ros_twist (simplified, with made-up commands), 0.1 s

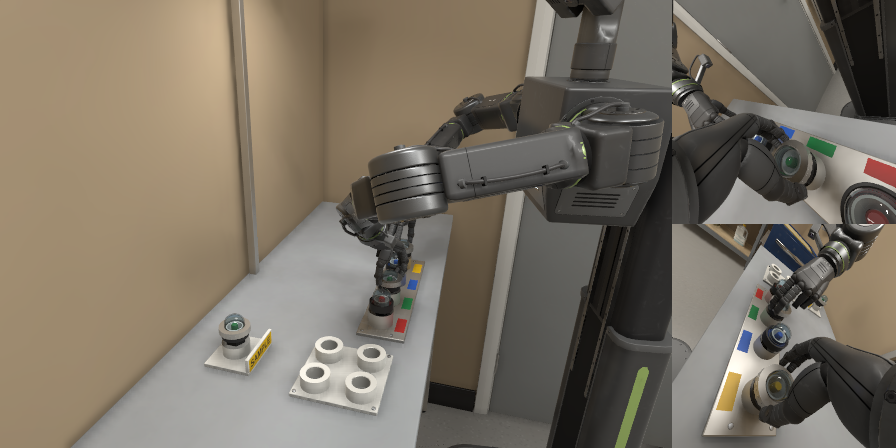R 354 -189 72, -1 -1 -100, 53 84 -2, 56, tips 14 4 104, 20 73 105, 5 73 105, -8 35 47, -18 35 42. L 379 -12 70, 0 1 -100, 61 79 1, 56, tips 12 -4 104, 21 -73 105, 5 -73 105, -8 -35 48, -18 -35 43. Base. Camera 377 892 547, 13 -92 -37, -99 -14 1

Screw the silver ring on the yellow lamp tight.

right_twist: {linear: {x: -0.001, y: -0.003, z: 0.009}, angular: {x: 0.04, y: -0.07, z: 0.79}}
right_gripper: {position: 0.061}
right_thumb: {thumb_x: 0.000, thumb_y: 0.000, thumb_z: 0.000}
right_index: {index_x: 0.000, index_y: 0.000, index_z: 0.000}
right_middle: {middle_x: 0.000, middle_y: 0.000, middle_z: 0.000}
right_ring: {ring_x: 0.000, ring_y: 0.000, ring_z: 0.000}
right_little: {little_x: 0.000, little_y: 0.000, little_z: 0.000}
left_twist: {linear: {x: 0.005, y: -0.008, z: 0.004}, angular: {x: -0.04, y: 0.03, z: 0.82}}
left_gripper: {position: 0.062}
left_thumb: {thumb_x: 0.000, thumb_y: 0.000, thumb_z: 0.000}
left_index: {index_x: 0.000, index_y: 0.000, index_z: 0.000}
left_middle: {middle_x: 0.000, middle_y: 0.000, middle_z: 0.000}
left_ring: {ring_x: 0.000, ring_y: 0.000, ring_z: 0.000}
left_little: {little_x: 0.000, little_y: 0.000, little_z: 0.000}
cmd_vel: {linear: {x: 0.000, y: 0.000}, angular: {z: 0.00}}
